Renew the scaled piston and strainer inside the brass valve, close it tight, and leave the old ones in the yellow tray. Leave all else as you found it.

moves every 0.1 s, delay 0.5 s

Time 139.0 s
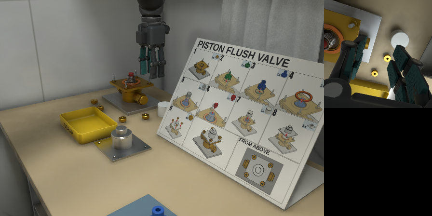C522 R490570512500600500556500417048e457462407

R492500507
hold
R500500500
hold
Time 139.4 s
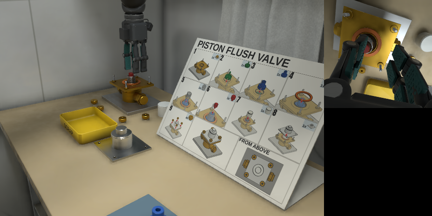C522 R476570526500600500556499417045e448466418

R500500500500500500483
hold
R499503499
R499510500
R499516500
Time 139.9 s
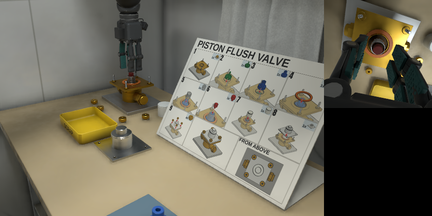C522 R473570529500600500556500417045e445468421

R500512500
R500504500
hold
R500499500500500500479
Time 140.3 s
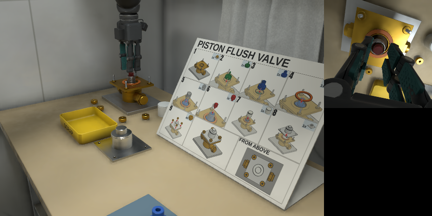C522 R473571529500600500556500417028e445468421

R500500500
hold
hold
hold
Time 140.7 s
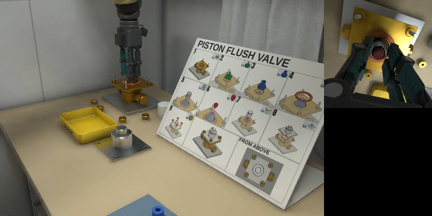C522 R473575529500600500556500417028e445470422

hold
R500491500
R501483497
R503481483
R505485468
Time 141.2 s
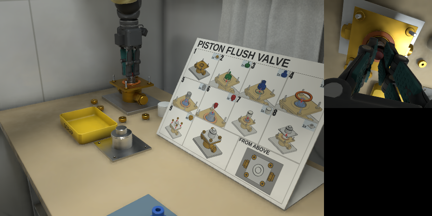C522 R473575529500600500556500417013e445470422

R508490456e516468466
R509495450e518471463
R510499449e516473463
R509500449
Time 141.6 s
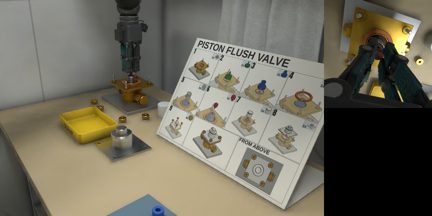C522 R473570528501600500556500417013e445468421

R509501449
R509504449
R508515455e513491473
R507528463
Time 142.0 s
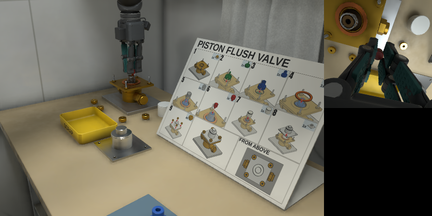C522 R477567508501600501556500417013e451454407

R505542477
R502547490
R500544497e508523514
R499536500
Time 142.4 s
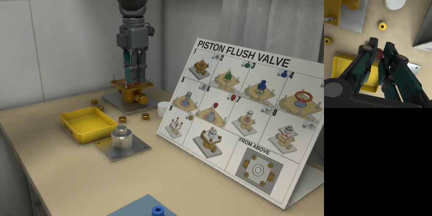C522 R480569486501600501556500417013e455443392

R500527499
R499519500
R499509501
hold
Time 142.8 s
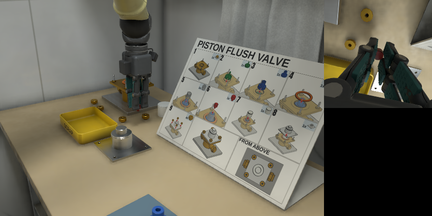C522 R482587477500600500556500417013e460448390

hold
hold
R500500499500500500515
hold
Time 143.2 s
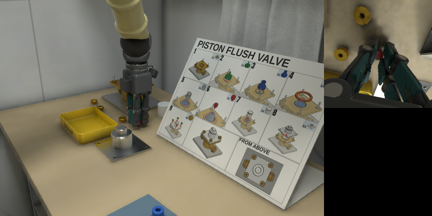C522 R482598477500600500556500417013e463455395

R500500500
hold
hold
hold
R500493500
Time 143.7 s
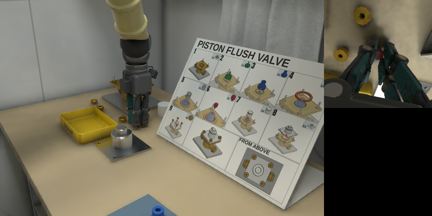C522 R482598477500600500556500417015e462455395

R500483500500500500504
R500471500
R499461502500500500505e496480485
R498457510
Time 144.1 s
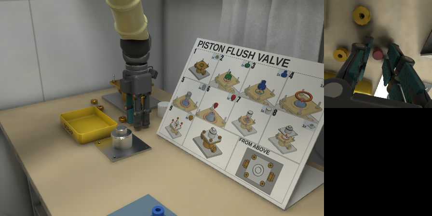C522 R482598477500600500556500417028e462455395

R497458519500500500504
R494469533
R491484543
R491495549e491520531
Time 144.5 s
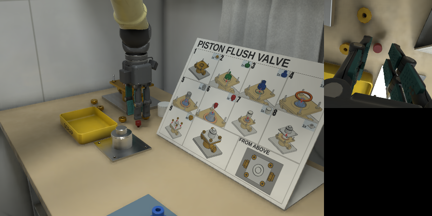C522 R482589477500600500556500417035e461451393

R491500550500500500504e492525532
R491500550
R491500550
R491500549
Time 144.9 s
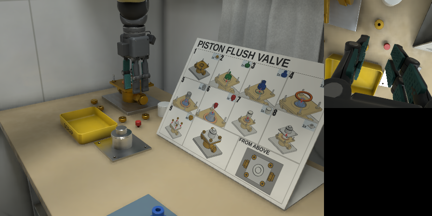C522 R480573488501600500556500417040e457445392

R491501545501500500504
R494501534
R496500523
R498500511
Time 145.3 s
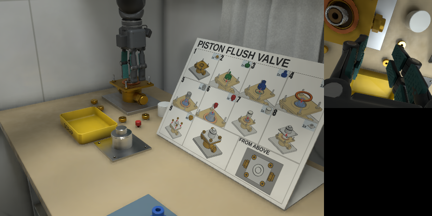C522 R477572510500600499556500417044e453455406

hold
hold
R500500500500500500500
hold
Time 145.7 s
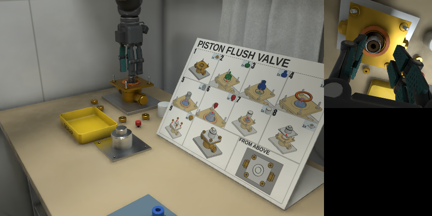C522 R473572527500600500556500417048e446467420

hold
R500501500500500500491
R500503500
R499514500e503508501
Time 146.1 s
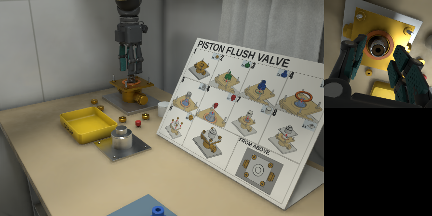C522 R473572529500600500556500417048e445469422

R499523500e505514503
R500518500
hold
hold
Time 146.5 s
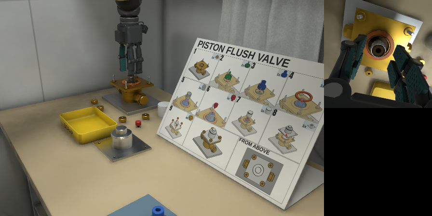C522 R473573529500600500556500417039e445469422

R500499499500500500479
hold
R500500500
hold
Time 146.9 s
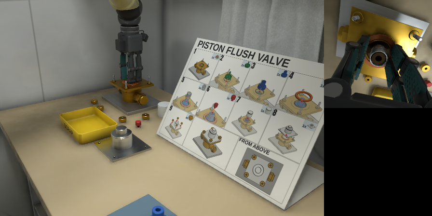C522 R473580529500600500556500417040e446473423

hold
R500500500500500500491
hold
hold
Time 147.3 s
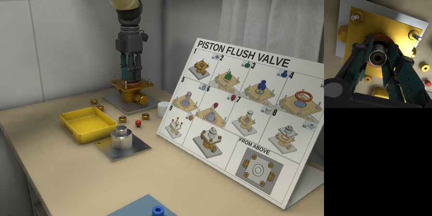C522 R473580529500600500556500417027e446473423

hold
R500492500
R500484500
R500480500
R502480499
R516482494
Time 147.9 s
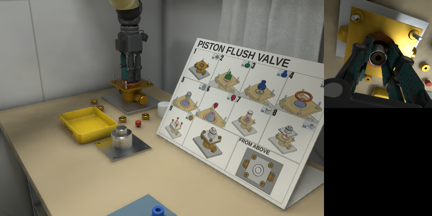C522 R473580529500600500556500417026e446473423

R532485488
R543491484
R549497483e521510486
R550501483e522514485
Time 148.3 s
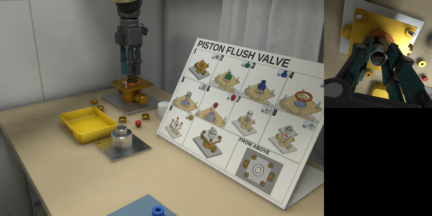C522 R473573529500600500556500417026e446470422

R549503483
R545514483500500499500
R538526486
R525540491
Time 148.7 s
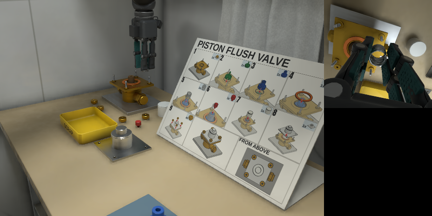C522 R488567523499600500556500417026e450469418

R512548496
R502545499
R499537501e503523502
R499527501
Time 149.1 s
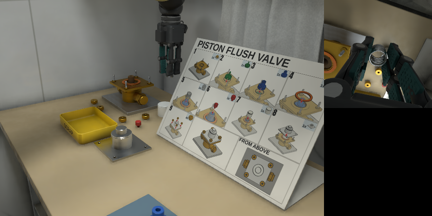C522 R509572516499600500556500417026e459477413

R500520500
R499510500
hold
hold
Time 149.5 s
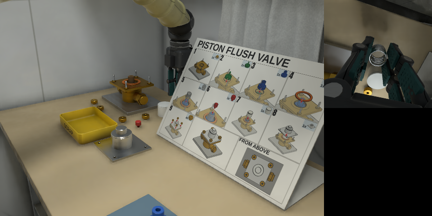C522 R514593514500600500556500417026e463492415

hold
R500501500500500500514
hold
hold
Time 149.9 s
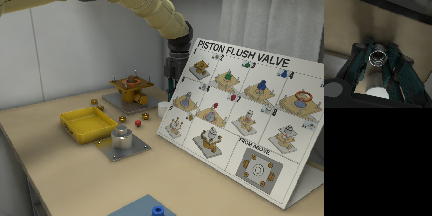C522 R514598514500600500556500417026e463496415

R500499500
hold
hold
hold
R500488500
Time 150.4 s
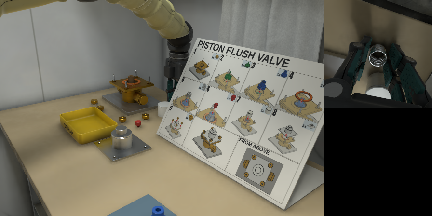C522 R514598514500600500556500417041e463496415

R500476500
R499465500
R497461501500500500503
R489459504
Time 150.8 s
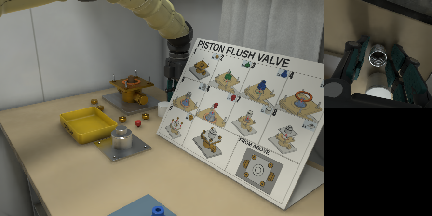C522 R514598514500600500556500417040e463496415

R477461508
R465472512e488475502
R457486515
R454496517
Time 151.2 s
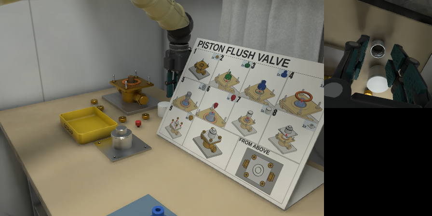C522 R514589514500600500556500417040e463489414

R453499517
R454499516
R457499515
R466500512e488496508
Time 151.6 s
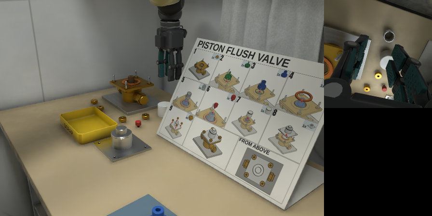C522 R504573517501600500556500417043e458477414

R477500509
R489500504
hold
hold
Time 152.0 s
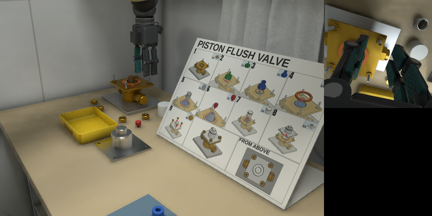C522 R482572526501600500556500417043e448470420

hold
R500501500500500500489
R499503499
R499509499
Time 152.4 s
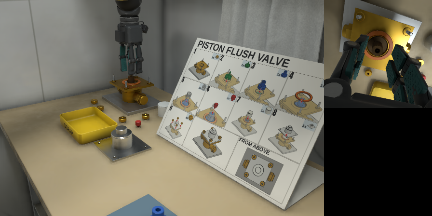C522 R473572529501600500556500417043e446469422

R500514500
R500516500
R500513500
R500507500
R500502500
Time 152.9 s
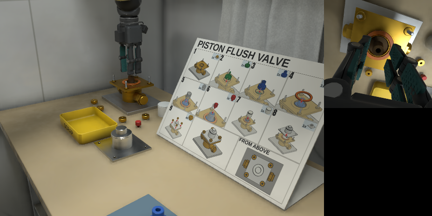C522 R473573529500600500556500417032e446469422

hold
R500500500500500500477
hold
hold
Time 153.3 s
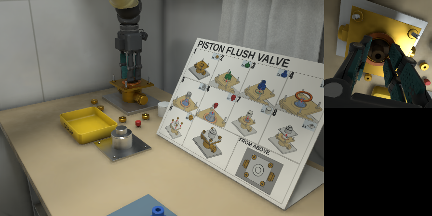C522 R473579529500600500556500417032e446473423

hold
hold
hold
R500491500
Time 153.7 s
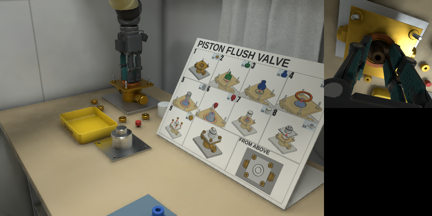C522 R473580529500600500556500417032e446473423

R500483500
R500479499
R498478497
R495476487
R490476473e505465476
